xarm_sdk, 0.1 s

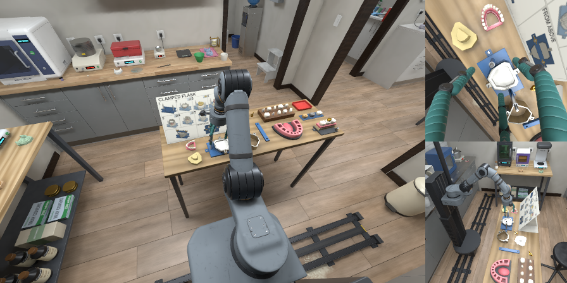R 632 -53 119, 6 8 -99, 97 22 8, 101. Base. Camera 15 147 819, 63 -18 -75, -28 -96 0
arm.set_servo_cartesian([631.5, -53.4, 119.1, 175.4, -3.6, 103.3])
arm.set_gripper_position(671)
base.move(0.0, 0.0, 0.0)

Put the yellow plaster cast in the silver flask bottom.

arm.set_servo_cartesian([616.9, -0.1, 139.1, 167.8, -5.9, 119.4])
arm.set_gripper_position(413)
base.move(0.0, -0.1, 0.0)
